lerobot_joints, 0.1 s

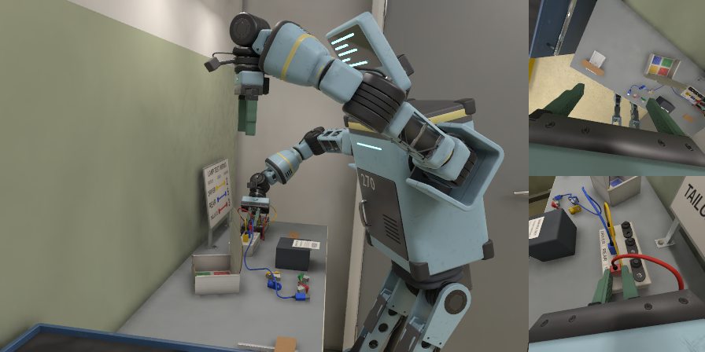R joints 100 83 -120 92 -27 46 -106, 400 -415 76, 26 71 -65, 94 -34 1, 17. L joints 132 29 -84 65 -77 116 -140, 537 234 486, 0 0 -100, 0 -100 0, 110. Torso joints 480. Base. Camera 688 1216 542, -19 -97 -16, -98 19 5
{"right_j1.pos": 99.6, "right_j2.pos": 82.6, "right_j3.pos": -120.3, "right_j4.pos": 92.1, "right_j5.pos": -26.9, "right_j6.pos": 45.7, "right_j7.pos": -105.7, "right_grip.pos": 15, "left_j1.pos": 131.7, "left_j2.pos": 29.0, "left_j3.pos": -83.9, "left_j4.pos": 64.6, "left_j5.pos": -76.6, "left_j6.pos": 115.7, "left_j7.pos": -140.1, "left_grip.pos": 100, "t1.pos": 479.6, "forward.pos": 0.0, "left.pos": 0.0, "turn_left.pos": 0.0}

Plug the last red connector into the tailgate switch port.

{"right_j1.pos": 98.6, "right_j2.pos": 81.8, "right_j3.pos": -120.5, "right_j4.pos": 91.3, "right_j5.pos": -26.1, "right_j6.pos": 45.1, "right_j7.pos": -106.9, "right_grip.pos": 0, "left_j1.pos": 131.7, "left_j2.pos": 28.8, "left_j3.pos": -83.9, "left_j4.pos": 64.4, "left_j5.pos": -76.6, "left_j6.pos": 115.7, "left_j7.pos": -140.1, "left_grip.pos": 100, "t1.pos": 479.2, "forward.pos": 0.1, "left.pos": 0.2, "turn_left.pos": 0.0}
